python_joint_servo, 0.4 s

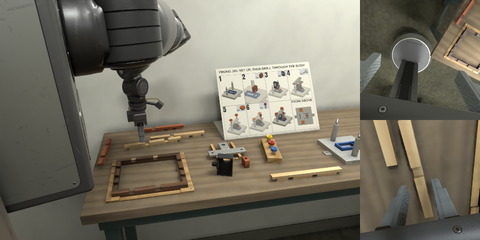R joints 85 33 -120 67 -58 8 46, 590 -368 47, 0 0 -100, -99 14 0, 34. L joints 143 -3 -116 92 -58 52 -173, 457 -5 480, 0 0 -100, 0 -100 0, 110. Torso joints 871. Base. Camera -330 -188 525, 85 -32 -41, -37 -93 -5
right.servo_j([1.479, 0.572, -2.091, 1.177, -1.014, 0.136, 0.806])
right.gripper.move(0.034)
left.servo_j([2.493, -0.050, -2.023, 1.606, -1.016, 0.903, -3.011])
left.gripper.move(0.110)
torso.move(0.871)
base.move(0.000, 0.000, 0.000)

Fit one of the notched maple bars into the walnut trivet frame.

right.servo_j([1.420, 0.547, -2.094, 1.110, -0.973, 0.136, 0.781])
